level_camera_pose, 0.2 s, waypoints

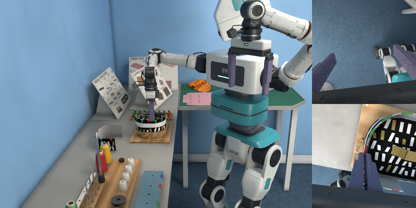R -48 651 1592, 0 100 1, 3 -1 100, 3. L 306 327 1050, 0 100 0, -62 0 78, 128. Base. Camera 790, -1 34 94, 100 4 0
R488663648500600501503499600003 L577582513500600500438500578128 B500500500

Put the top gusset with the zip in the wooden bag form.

R488672648502600499503501600000 L576582513
